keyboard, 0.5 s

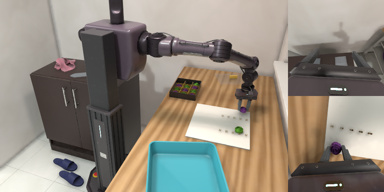R 574 762 1215, 0 100 0, -99 0 10, 36. L -174 576 1886, 22 66 72, 88 18 -44, 110. Base. Camera 809, -1 48 88, 100 2 0

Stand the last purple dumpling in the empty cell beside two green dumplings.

R> a46 r50 w71 x1
